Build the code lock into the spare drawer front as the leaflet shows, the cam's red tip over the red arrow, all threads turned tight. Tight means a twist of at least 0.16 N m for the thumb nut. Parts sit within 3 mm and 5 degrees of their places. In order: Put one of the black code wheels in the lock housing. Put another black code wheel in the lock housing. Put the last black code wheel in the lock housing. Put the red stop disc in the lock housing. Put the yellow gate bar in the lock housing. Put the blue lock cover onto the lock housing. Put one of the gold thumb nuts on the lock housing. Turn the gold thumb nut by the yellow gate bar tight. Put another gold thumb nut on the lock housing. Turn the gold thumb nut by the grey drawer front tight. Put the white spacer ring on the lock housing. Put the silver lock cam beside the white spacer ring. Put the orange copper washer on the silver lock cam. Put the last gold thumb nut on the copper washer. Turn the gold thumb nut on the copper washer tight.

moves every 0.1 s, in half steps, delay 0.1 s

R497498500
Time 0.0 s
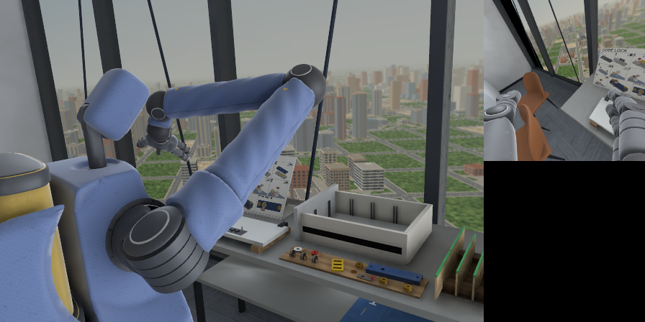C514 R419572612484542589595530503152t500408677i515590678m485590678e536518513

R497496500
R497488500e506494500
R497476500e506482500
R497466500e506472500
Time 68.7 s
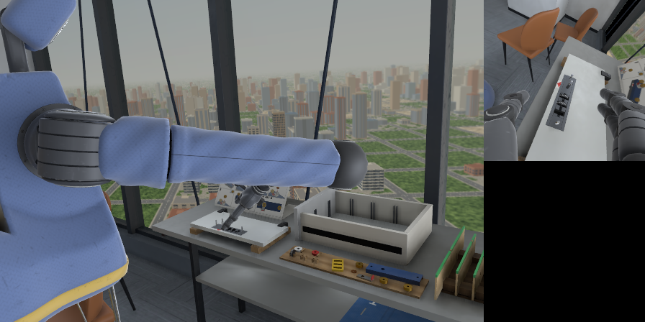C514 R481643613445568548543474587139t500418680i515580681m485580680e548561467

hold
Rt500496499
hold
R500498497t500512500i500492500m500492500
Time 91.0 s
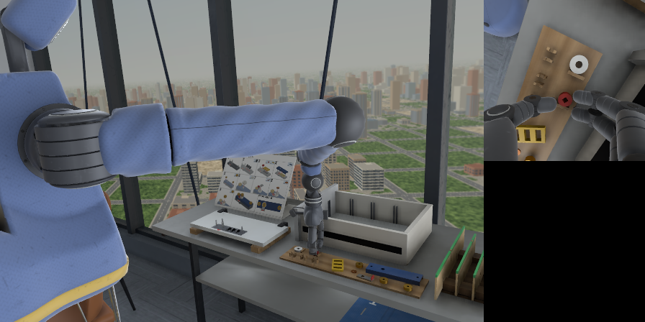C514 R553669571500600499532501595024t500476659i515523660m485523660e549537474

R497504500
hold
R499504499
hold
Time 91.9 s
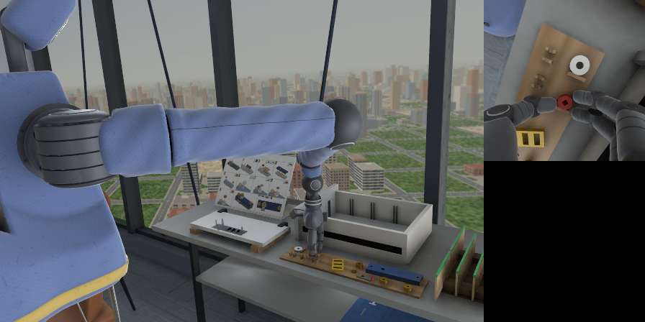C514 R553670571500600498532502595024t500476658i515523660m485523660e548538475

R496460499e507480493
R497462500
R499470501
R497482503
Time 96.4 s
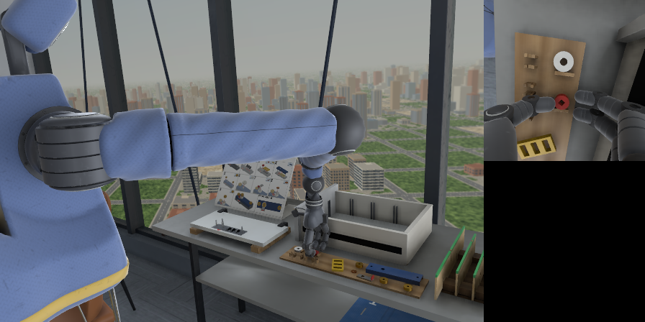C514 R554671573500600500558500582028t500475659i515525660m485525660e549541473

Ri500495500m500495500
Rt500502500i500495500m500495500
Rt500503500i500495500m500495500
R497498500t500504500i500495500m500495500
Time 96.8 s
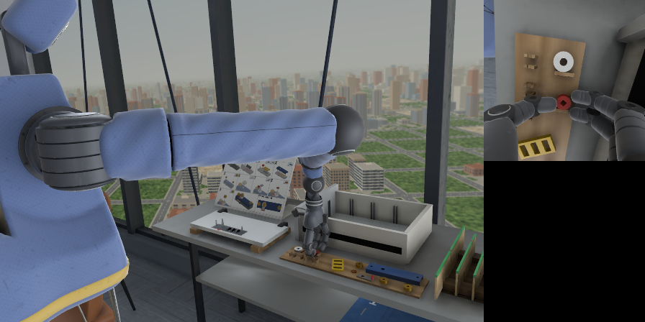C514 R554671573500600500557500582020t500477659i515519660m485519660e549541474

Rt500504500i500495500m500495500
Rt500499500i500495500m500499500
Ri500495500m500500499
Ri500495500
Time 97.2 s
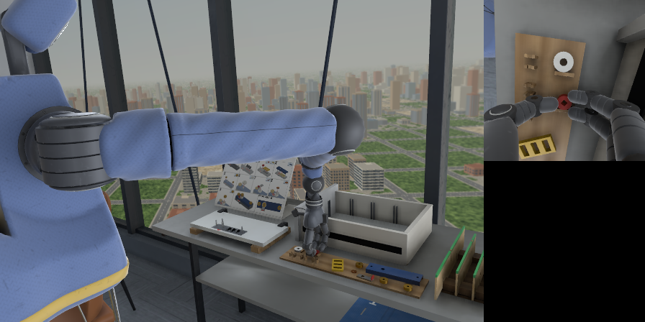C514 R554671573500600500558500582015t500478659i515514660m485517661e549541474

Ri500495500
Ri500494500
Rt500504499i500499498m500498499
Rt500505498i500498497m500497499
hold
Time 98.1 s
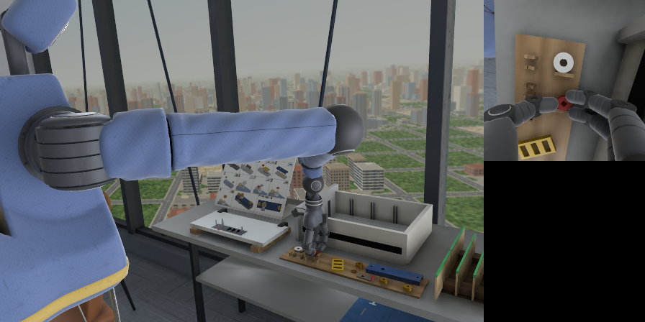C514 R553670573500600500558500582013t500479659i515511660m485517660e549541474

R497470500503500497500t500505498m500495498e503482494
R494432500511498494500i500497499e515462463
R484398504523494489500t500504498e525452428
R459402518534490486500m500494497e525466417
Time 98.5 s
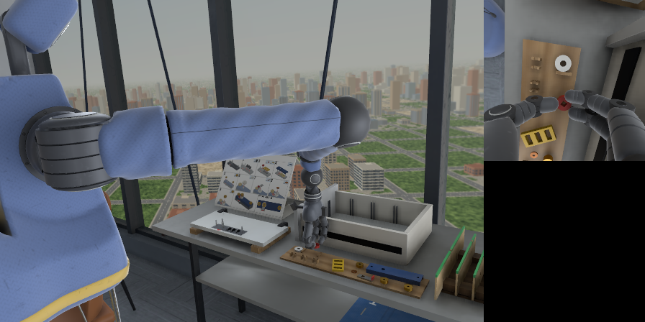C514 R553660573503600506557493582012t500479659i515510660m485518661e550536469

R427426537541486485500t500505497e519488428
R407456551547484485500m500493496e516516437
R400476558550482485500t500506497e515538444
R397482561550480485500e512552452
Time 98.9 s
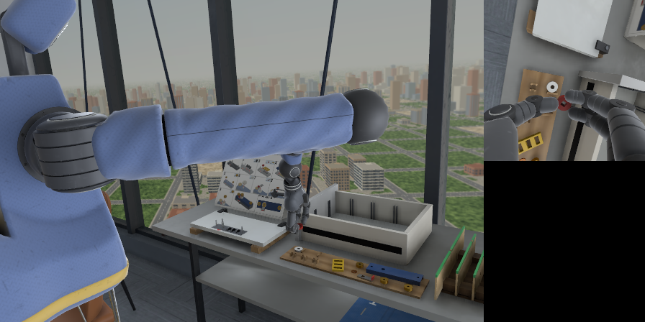C514 R538646583513592537545461581012t500479659i515510660m485518661e555532454

R395484558548478487500e506562460
R396484559543478489500e503560477
R397488561531480492500e494554511
R396498565507480496500e486522566
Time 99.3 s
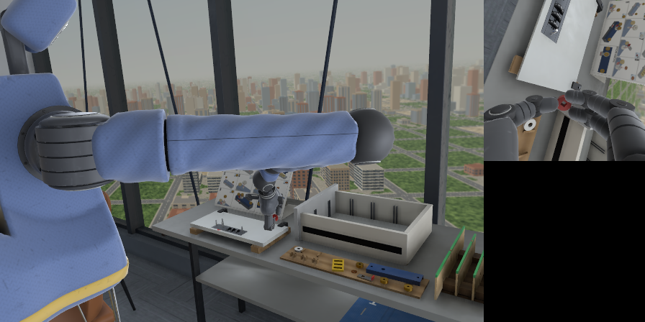C514 R516643596514574565528434570012t500479659i515510660m485518661e555542448

R400508567484478498500
R407512565470480501500e461488632
R417512555465484501500
R424508551463488500500
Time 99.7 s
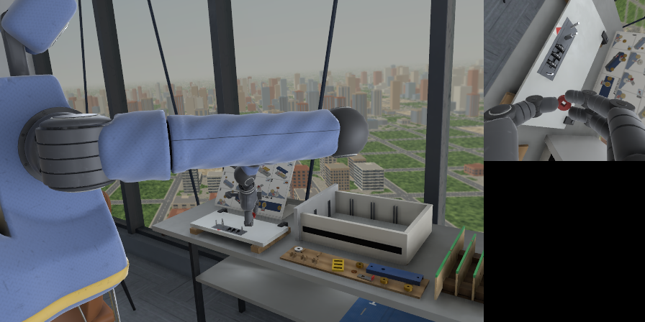C514 R496645611505582557517443581012t500479659i515510660m485518661e550542470

R427508549462488498500e432468642
R429510547462488498500i500499500m500492495e419470640
R431506547462490498500e410476635
R434506544465492498500
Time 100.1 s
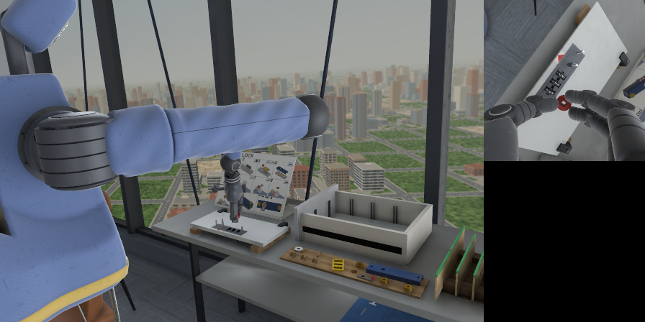C514 R481647621500595533508468594012t500479659i515510660m485518661e535536500

R437502544466494497500
R449502536466494497500t500505497i500500501m500493496e394474612
R463504525467496498500t500506497e394464598
R481502512477498497500t500505497e426474564
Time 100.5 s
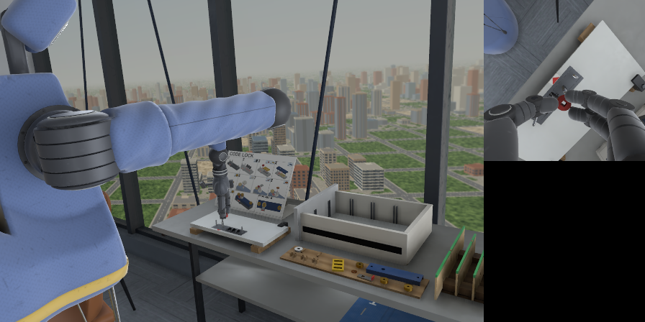C514 R468649629500600504503496600013t500479659i515510661m485518660e509529531

Rt500505498i500499499e464490529
R500498500t500504498m500494497
hold
hold
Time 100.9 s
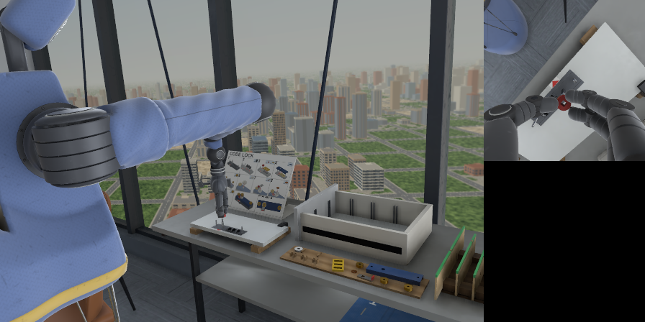C514 R467650630501600500503500600013t500479659i515510661m485517660e504528535

hold
hold
R496498499499506504500
R493498498496514510500
R494502500496514510500
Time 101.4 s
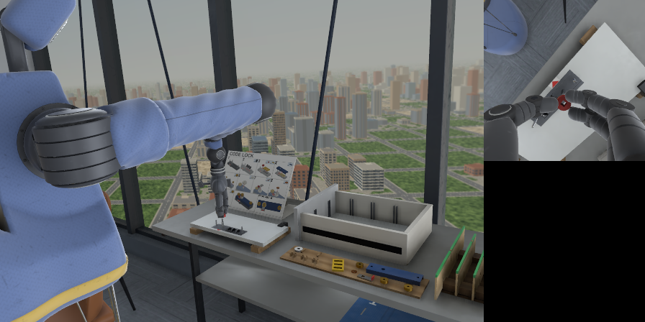C514 R467650630500600500505500600013t500479659i515510661m485517660e505528535

R497506500
R496510499
R496510499
R497508500
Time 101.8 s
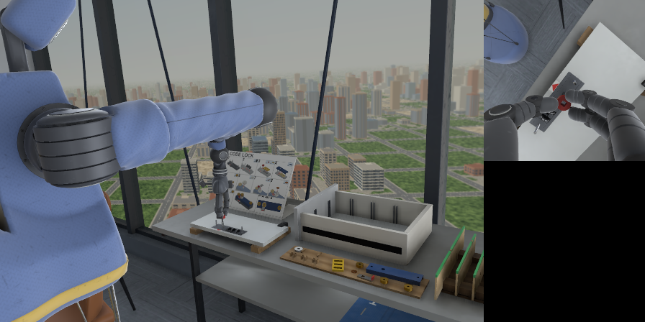C514 R467651630495600498511502599013t500479659i515510661m485517660e505531534

R499508499
R499508499
R500508500
R499508501
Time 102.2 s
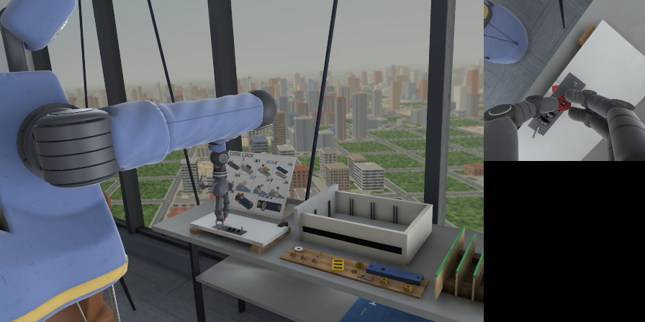C514 R467654630495600498511502599013t500479659i515510661m485517660e505533534

R497508500
R499508499
R499510499
R499510499
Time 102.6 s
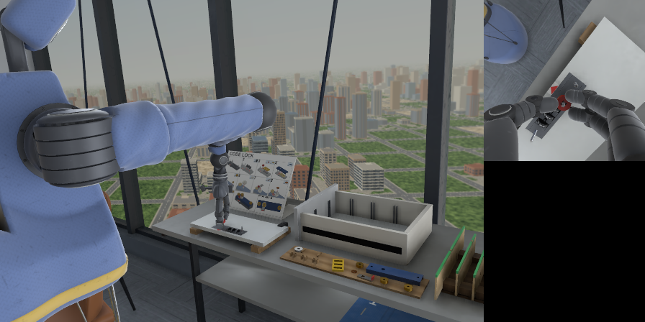C514 R467656630495600498511502599013t500479659i515510661m485517660e505534535

R497510500
R497508500
R499508499
R499508499
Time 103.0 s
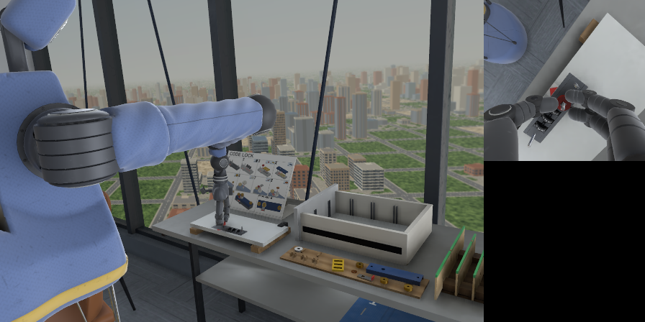C514 R467659630495600498511502599013t500479659i515510661m485517660e504537535

R499510499
R497510500
R497508500
R499506499
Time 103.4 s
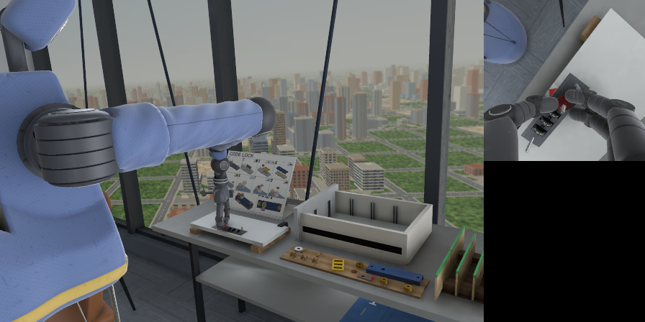C514 R467661630495600498511502599013t500479659i515510661m485517660e504538535

hold
hold
R497496500t500504498m500496498
Rt500501500i500499500m500499500
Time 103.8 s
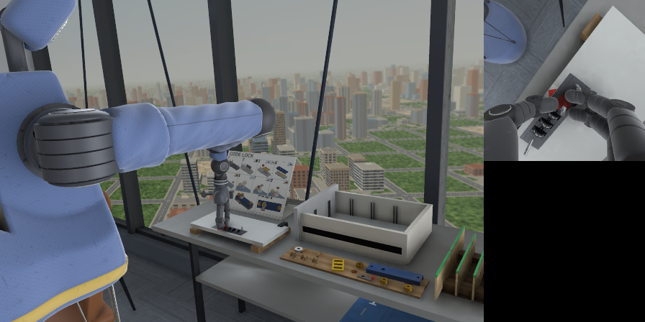C514 R467662630495600498511502599013t500479659i515510661m485517660e504539535

R497494500t500499500i500501500m500501500
R499494499t500497500i500503500m500503500
R499494499t500496500i500504500m500504500
Rt500495500i500508500m500506500
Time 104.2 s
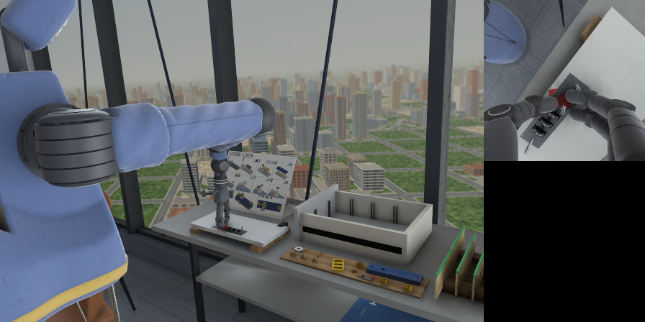C514 R467661630495600498511502599016t500477659i515512661m485519660e504538535

R497496500t500499500i500511500m500503500
Rt500501499i500508499
hold
hold
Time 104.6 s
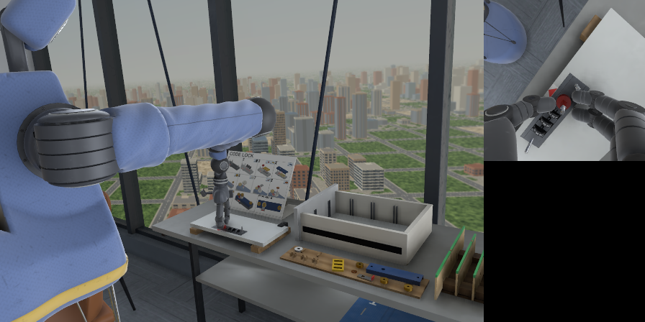C514 R467661630495600498511502599025t500475659i515522660m485523660e504538535

hold
hold
R499498499
hold
R499500499
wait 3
R499492499t500493500i500508500m500508500
R499486499t500491500i500510500m500509500
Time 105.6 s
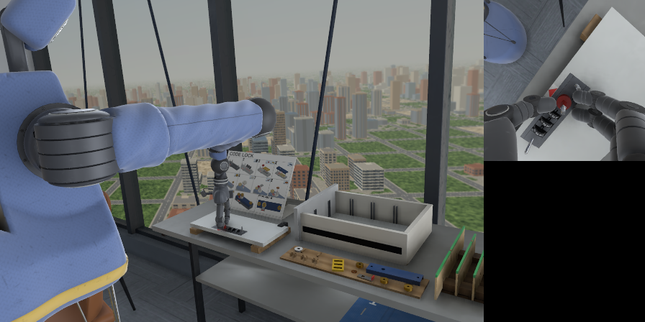C514 R467661630495600498511502599025t500475658i515522660m485523660e504538535

R497478500t500492501m500508500
R500470497501500501500t500496500
R513450485513494502500
R530438471524488499500e583454428
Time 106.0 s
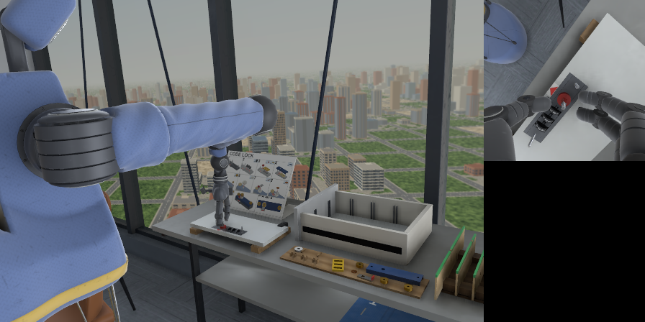C514 R467657629495600499511502599042t500467659i515532660m485531660e505536534

R549454455531484498500e599452404
R557478444534482498500e603476388
R562490440535482496500e604496374
R563488441537480492500e595506368
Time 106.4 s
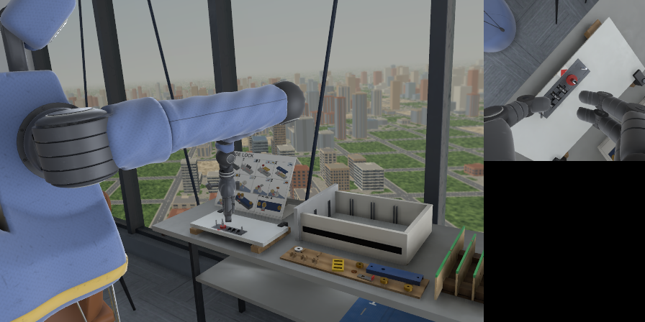C514 R478648620496597523497477597043t500467658i515532660m485532660e531526507

R560488441538478488500e585512367
R563480441538478485500e577508364
R564488437538478479500e568518352
R567488437540478475500e563528352
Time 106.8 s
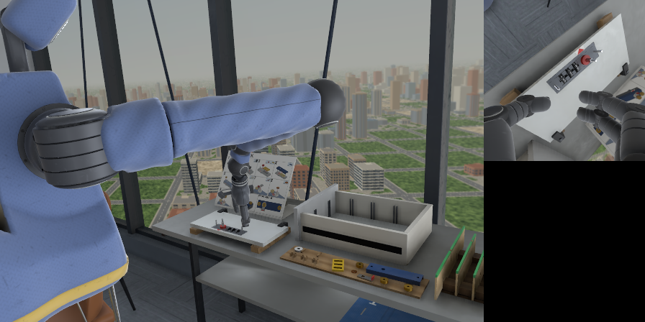C514 R491645609500589546481455587043t500467658i515532660m485532660e544527485

R573494432537478469500e552530349
R580496428532478464500e542532351
R584502426520476458500e529522369
R586508425509478455500e520506394
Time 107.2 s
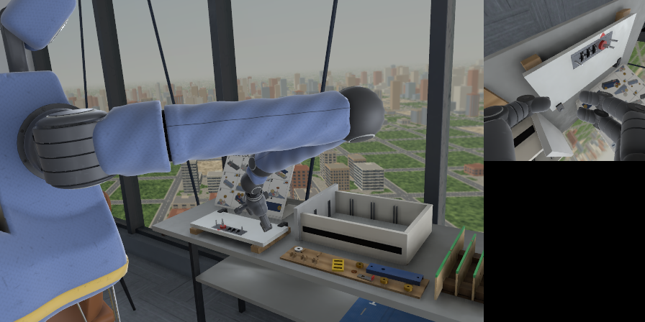C514 R510643592511571569451443566043t500467658i515532660m485532660e556532447

R584514426499480456500
R586512428494480456500
R587514429485480456500e505502425
R586512428479480459500e502512422
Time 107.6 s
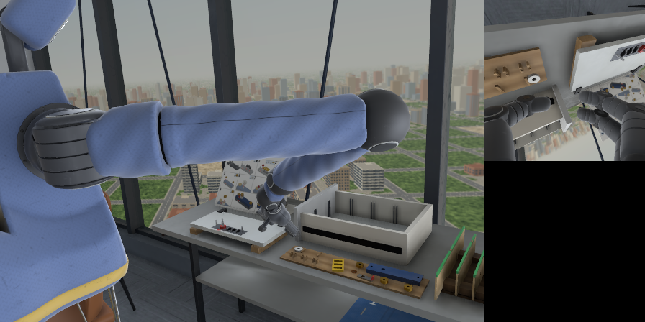C514 R527646578521567571428462558043t500467658i515532660m485532660e557531433

R587504429469480466500
R589498428459482473500
R589492433449482482500
R587496435442480489500e497448523
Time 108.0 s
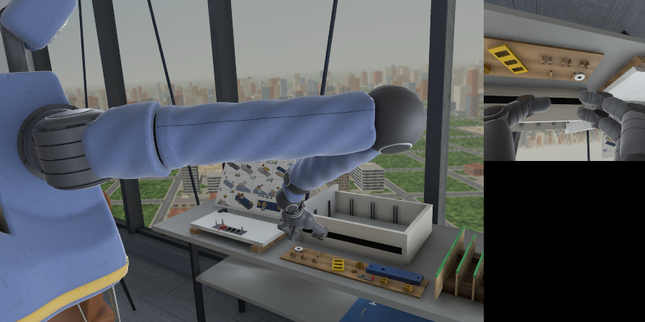C514 R549648559529577556413498548043t500467658i515532660m485532660e557524421

R580508442441482499500e497462548
R566528450442486509500
R543542472446488516500
R520548492452492519500
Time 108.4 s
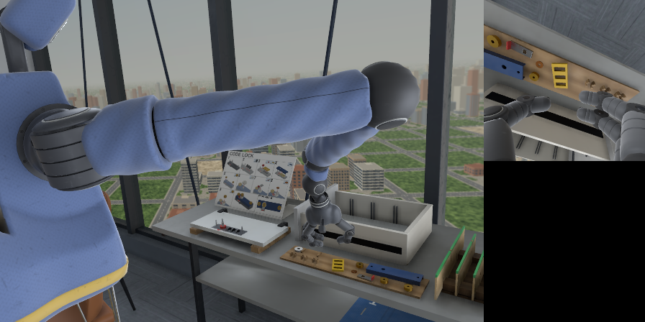C514 R564651547523593529407512535043t500467658i515532660m485532660e557518428

R503540503460498519500
R497526506469500517500
R494510503480502508500
R496500501
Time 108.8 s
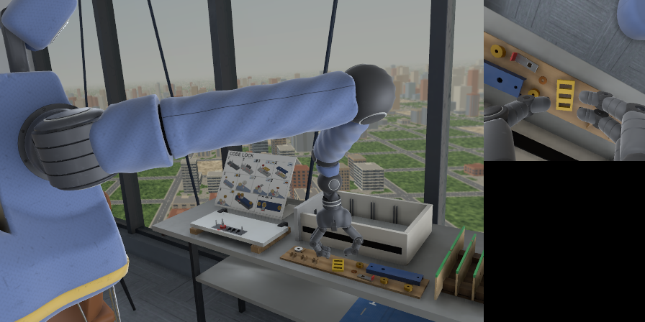C514 R567661545507600502404507528043t500467658i515532660m485532660e555520450

R497496500497500500500
hold
hold
hold
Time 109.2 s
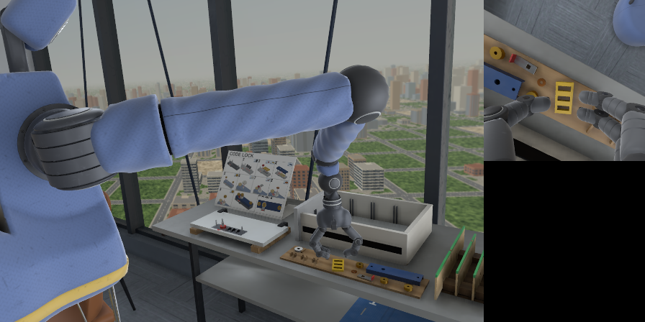C514 R566661545506600498404506528043t500467658i515532660m485532660e554520454

hold
hold
hold
hold
R497504500e498502507
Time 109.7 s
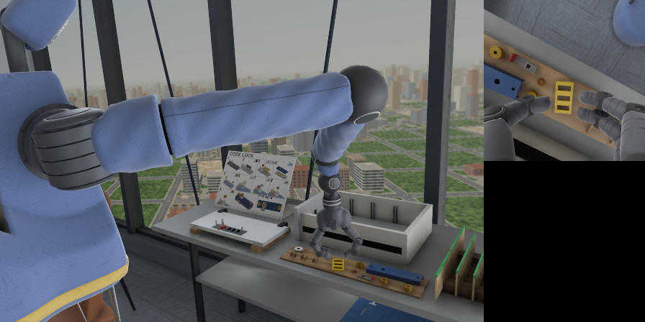C514 R566661545506600498404507528043t500467658i515532660m485532660e554520454

R499514499
R500520500501502499500
R499524499
R499524499
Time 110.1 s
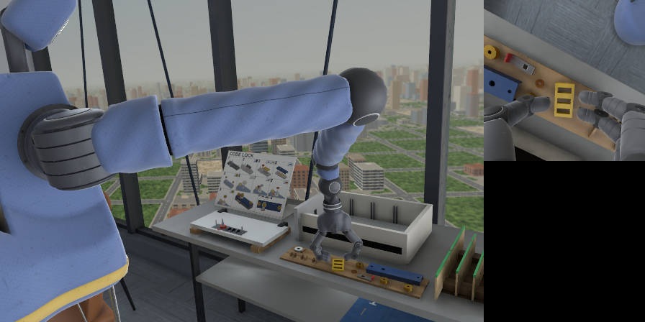C514 R567665545507600498404507528043t500467658i515532660m485532660e554521455

R497522500
R496516501
R497510500
R497504500
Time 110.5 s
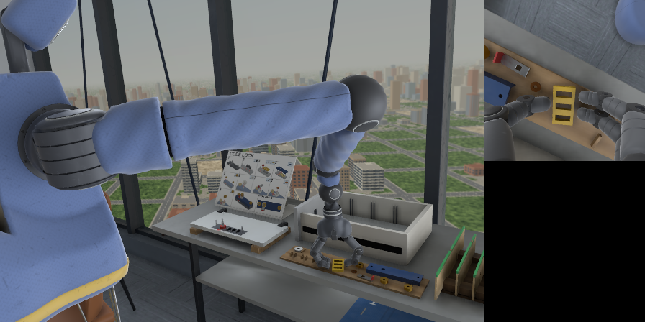C514 R567671545507600498404507528043t500467658i515532660m485532660e554525456

hold
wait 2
Rt500502500i500495500m500495500
hold
Rt500507500i500495500m500495500
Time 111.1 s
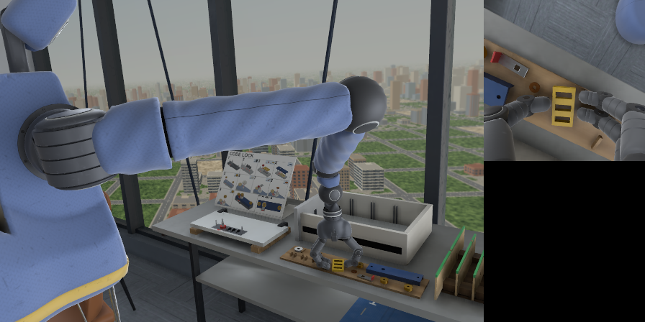C514 R567671545507600498404507528042t500467658i515531660m485531660e554525456

Rt500505500i500495500m500495500
Ri500495500m500495500
Rt500498500i500495500m500498500
Rt500500499i500499499m500499499
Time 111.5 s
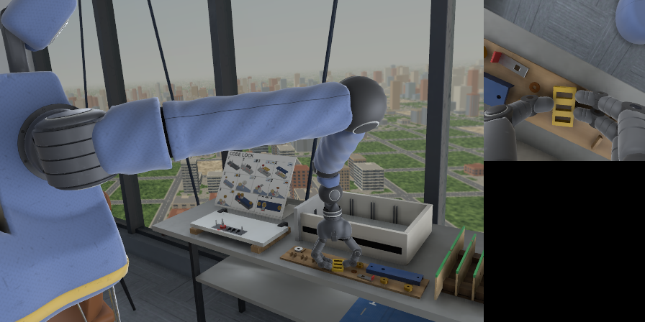C514 R567671545507600498404507528031t500472659i515526660m485526661e554525456

Rt500502499i500499499m500498499
Rt500505498i500499499m500497499
Rm500497499
Rt500506498i500496499m500495499
R497498500
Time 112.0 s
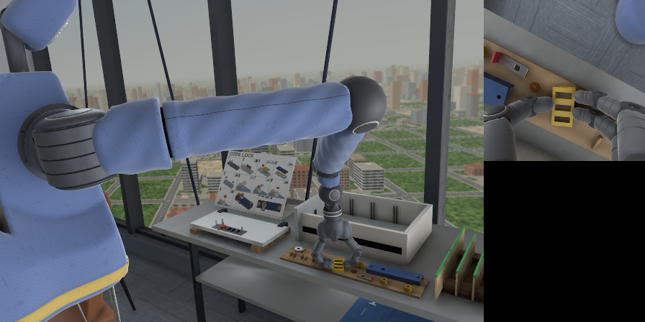C514 R567671545507600498404507528031t500471658i515524660m485524660e554525456

hold
hold
R497496500
R497492500
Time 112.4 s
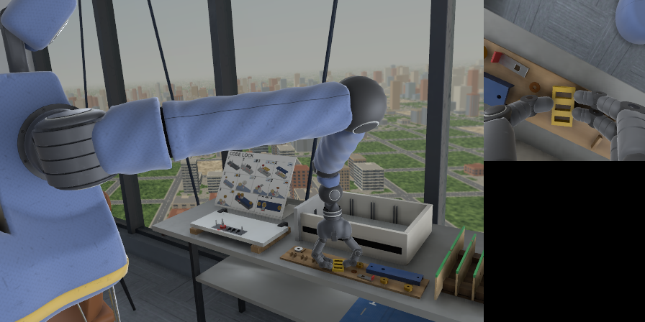C514 R567671545507600498404507528030t500471659i515524660m485524660e554525456

R497484500
R497468500501498499500
R493428504510494493500
R481394510520488489500e512468421
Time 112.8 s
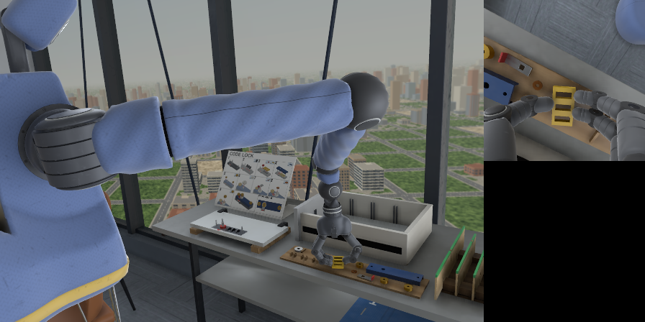C514 R567666545508600500404508527030t500472659i515524660m485524661e554523454

R454402528530482485500e512484415
R426436550536476482500e508498439
R409466567540470478500e506516455
R403482572544468477500e508538459
